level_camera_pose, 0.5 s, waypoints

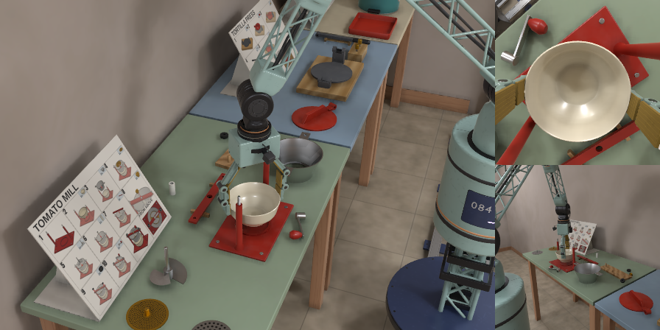R 19 1179 1443, 0 100 1, -91 0 -40, 151. Base. Camera 1270, 0 59 81, 100 0 0
R505795611500600501409500460151 B500500500

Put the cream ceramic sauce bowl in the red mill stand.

R505801611499600501409500460140
